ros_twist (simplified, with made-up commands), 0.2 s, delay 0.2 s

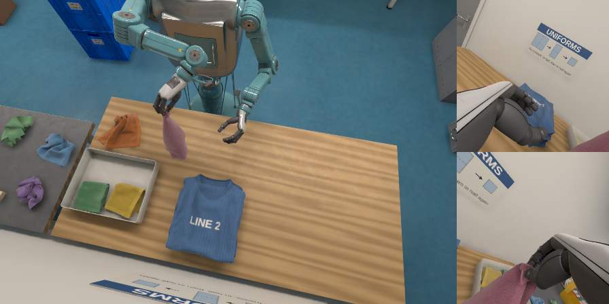R 564 10 1197, 40 -28 -88, 72 -50 48, 2, tips 14 42 122, 19 59 125, 4 59 125. L 523 212 995, 60 -76 -25, -79 -62 0, 36, tips 15 -22 125, 21 -72 126, 4 -73 125. Base. Camera 980 336 1982, -36 -8 -93, -20 98 -1

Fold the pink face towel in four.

right_twist: {linear: {x: 0.000, y: 0.000, z: 0.000}, angular: {x: 0.00, y: 0.00, z: 0.00}}
right_gripper: {position: 0.000}
right_thumb: {thumb_x: 0.000, thumb_y: 0.000, thumb_z: 0.000}
right_index: {index_x: 0.000, index_y: 0.000, index_z: 0.000}
right_middle: {middle_x: 0.000, middle_y: 0.000, middle_z: 0.000}
left_twist: {linear: {x: 0.000, y: 0.000, z: 0.000}, angular: {x: 0.00, y: 0.00, z: 0.00}}
left_gripper: {position: 0.036}
left_thumb: {thumb_x: 0.000, thumb_y: 0.000, thumb_z: 0.000}
left_index: {index_x: 0.000, index_y: 0.000, index_z: 0.000}
left_middle: {middle_x: 0.000, middle_y: 0.000, middle_z: 0.000}
cmd_vel: {linear: {x: 0.000, y: 0.000}, angular: {z: 0.00}}
